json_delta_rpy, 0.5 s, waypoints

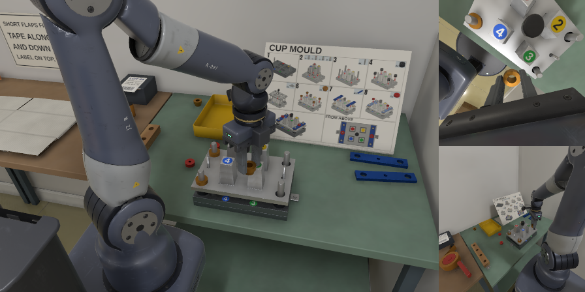R 290 -176 171, -1 1 -100, 82 -57 -1, 31. Base. Camera -298 -297 681, 76 24 -61, 27 -96 -5

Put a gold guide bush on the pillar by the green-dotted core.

{"arm": {"position": {"x": 24.1, "y": -72.2, "z": -22.0}, "rotation": {"roll": -0.7, "pitch": 0.1, "yaw": -2.8}, "grip": 0.00}, "base": {"forward": -0.3, "left": -0.1, "turn_left": 0.0}}
